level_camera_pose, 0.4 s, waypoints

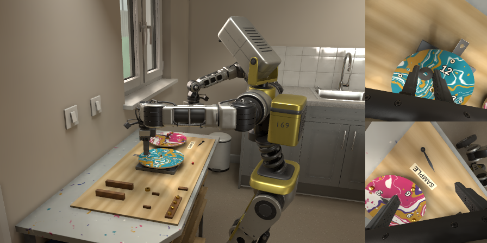R 63 511 1578, 0 100 0, 71 0 -70, 110. L -164 555 1287, -1 100 0, -1 0 100, 27. Base. Camera 651, 0 30 95, 100 -1 0
R516628644500600500571500430110 L459639572499600500499500600027 B500500500

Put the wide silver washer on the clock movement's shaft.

L473636580500600500499500600025
